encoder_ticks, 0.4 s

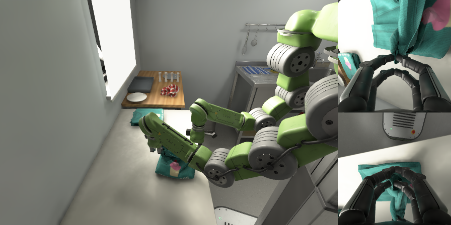R joints -24 -29 54 86 123 144 49, 374 -64 98, 0 0 -100, -14 99 0, 0, tips 18 -3 146, 18 6 147, -18 4 145, -18 -13 146. L joints -15 25 2 80 63 -117 -23, 564 -37 97, 6 -43 -90, -13 89 -44, 0, tips 18 9 144, 18 -7 143, -18 -5 142, -18 5 142. Torso joints 772. Base. Camera 306 552 711, 27 -80 -53, -94 -33 1
1770,1721,2661,3027,3448,3688,2609,0,18,-3,146,18,6,147,-18,4,145,-18,-13,146,1877,2335,2068,2953,2763,719,1783,0,18,9,144,18,-7,143,-18,-5,142,-18,5,142,772,0,0,2048

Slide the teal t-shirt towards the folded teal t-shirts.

1842,1719,2609,3045,3499,3617,2589,0,18,26,126,18,-36,115,-18,-34,117,-18,26,120,1814,2398,2036,2859,2667,801,1773,0,19,-15,130,18,25,123,-18,25,122,-18,-25,122,772,0,0,2048
